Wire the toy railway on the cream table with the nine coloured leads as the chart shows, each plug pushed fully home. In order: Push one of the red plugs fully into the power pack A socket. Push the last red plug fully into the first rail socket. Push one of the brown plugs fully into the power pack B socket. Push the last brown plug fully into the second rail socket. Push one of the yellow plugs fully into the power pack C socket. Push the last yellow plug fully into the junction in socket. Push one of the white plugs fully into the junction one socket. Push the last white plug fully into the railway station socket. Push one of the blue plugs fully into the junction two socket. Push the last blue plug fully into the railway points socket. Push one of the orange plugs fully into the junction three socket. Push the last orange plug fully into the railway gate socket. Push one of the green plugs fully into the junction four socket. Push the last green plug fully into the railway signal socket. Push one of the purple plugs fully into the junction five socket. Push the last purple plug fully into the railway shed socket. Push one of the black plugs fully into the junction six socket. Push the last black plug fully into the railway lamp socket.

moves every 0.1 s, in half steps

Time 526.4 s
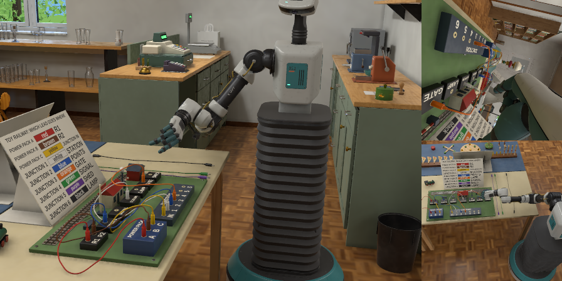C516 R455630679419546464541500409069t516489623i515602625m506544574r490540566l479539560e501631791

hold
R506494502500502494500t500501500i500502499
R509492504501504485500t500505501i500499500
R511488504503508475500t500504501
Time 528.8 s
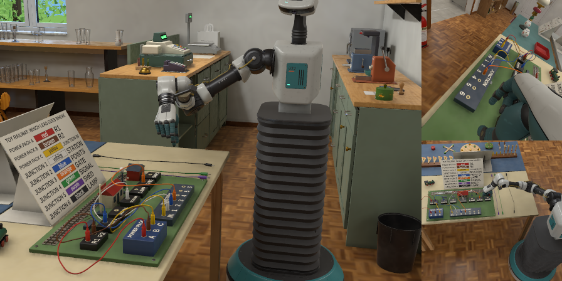C516 R471626685523597493488495401023t515520625i516573626m506544574r490540566l479539560e481608786

R512494507501510468500t500505500
R510496506503508475500t499505500i499495500
R509496505503506482500t500505499i500496499
Rt501514496i501486496m500500498r500501498l500500498
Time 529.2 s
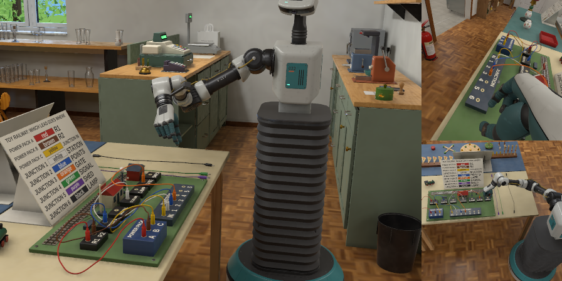C516 R474626686539592493483499402015t515526625i515568626m506544574r490540566l479539560e479605788

R504496501t500505499i500495499m500500499r499500500l500500499
Rt501510498i501491498m500500498r500500498l500500498
R504496501t499494502i499506502m500500502r500500501l500500501
Rm500500502 B499500500
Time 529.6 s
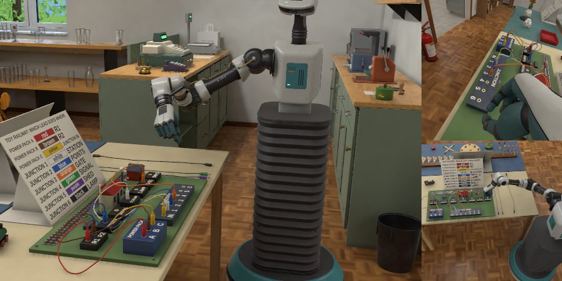C516 R474626686541591492482500402000t516536623i516558624m506543573r490540565l479539558e479605788

B491500500
B477500499
B461500498
B449500498
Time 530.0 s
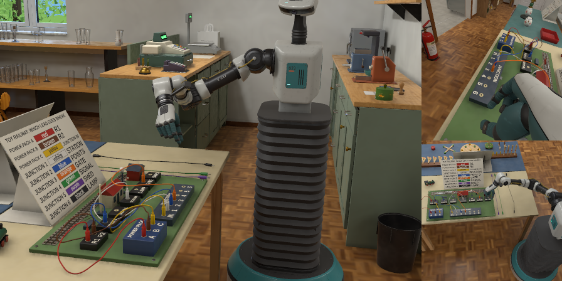C516 R475626693541591493482501402010t515529624i515564625m506544575r490540566l479539559e480604798

R504492512498500499500 B443500498
R502496505 B444501498
B451501498
B464500499
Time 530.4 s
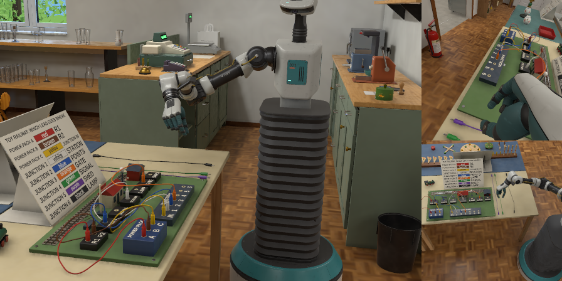C516 R479625718541591492481500402011t515529624i515564625m506544575r490540566l479539559e485605820

B482500499
hold
hold
hold
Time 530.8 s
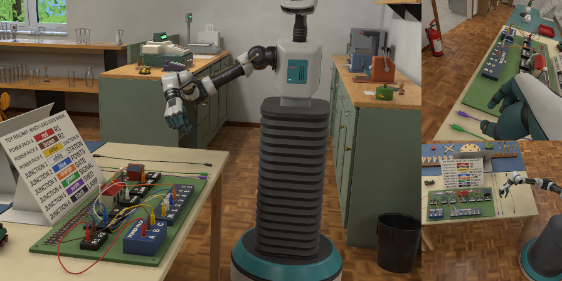C516 R480626721542591492481500402011t515529624i515564625m506544575r490540566l479539559e486605823

hold
hold
hold
hold
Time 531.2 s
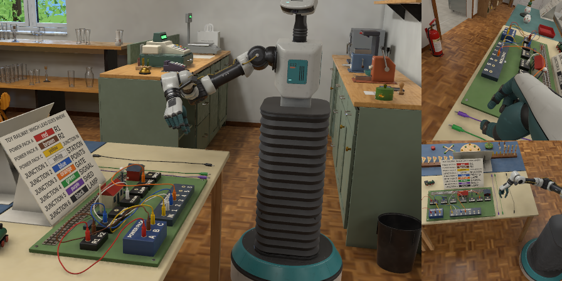C516 R480626722541591492481500402011t515529624i515564625m506544575r490540566l479539559e485605824

hold
hold
hold
R513514501
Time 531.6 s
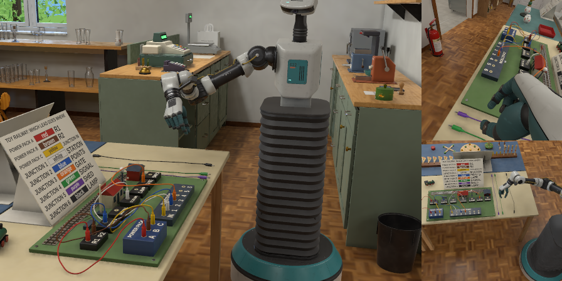C516 R480626722541591492481500402011t515529624i515564625m506544575r490540566l479539559e485605824

R522536498
R534560496
R539572494
R543582493
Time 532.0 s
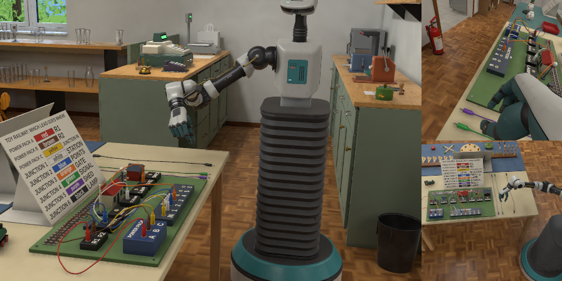C516 R485637721542591492481500402011t515529624i515564625m506544575r490540566l479539559e490613824

R545586494
R545588494
R541584494
R532572495
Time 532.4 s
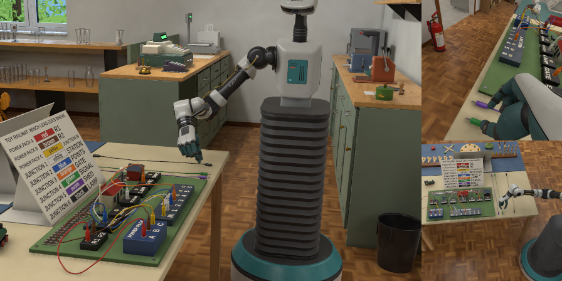C516 R494655719542591492481500402011t515529624i515564625m506544575r490540566l479539559e501625823

R520564497
R508546501
R504532501
R504514501
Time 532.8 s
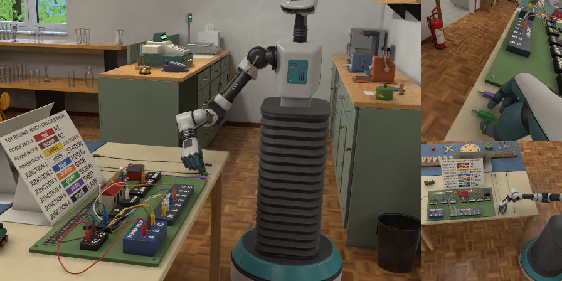C516 R496666719542591492481500402011t515529624i515564625m506544575r490540566l479539559e507630822

hold
hold
hold
Rt500505500i500496500
R502500501
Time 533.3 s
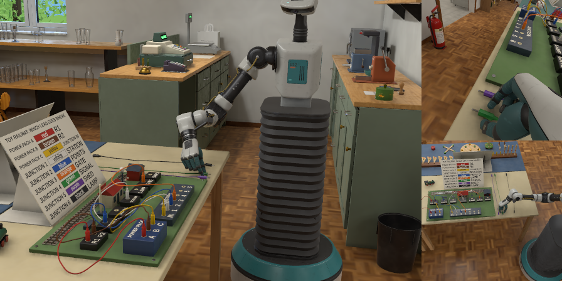C516 R496666719541591492481500402010t515529624i515564625m506544575r490540566l479539559e508630822

Rt500506500i500496500
R502498501t500506500i501496500
Rt499506499i500496500
Rt499506499i500496500
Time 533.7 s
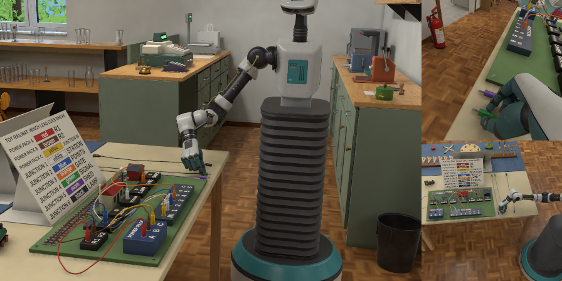C516 R496666719541591492481500402002t516534625i516559625m506544574r490540566l479539559e508630822

Rt499502499i500499500
R502498501t499505498i501495498m500500499r500500499l500500499
Rt499507498i501493497m500500497r500500497l501500497
Rt500507498
